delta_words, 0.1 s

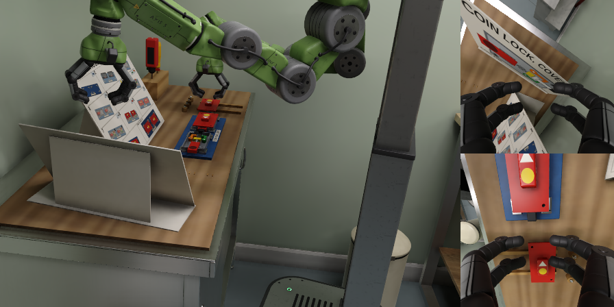R -43 543 1686, 1 100 -1, -99 1 13, 35, tips 18 -26 131, 18 26 131, -18 26 130, -18 -26 131. L -265 356 1026, -13 99 -5, -91 -14 -38, 45, tips 18 31 131, 18 -30 131, -18 -30 131, -18 29 130. Base. Camera 621, 3 41 91, 100 -6 0

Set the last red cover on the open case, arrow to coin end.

R right 1 down 5 away 57 ccw 1 open 1t500500500i500500500m500500500r500500500 L right 0 tipaway 0 close 1t500499500i500500500m500501499r500500500 B500500500
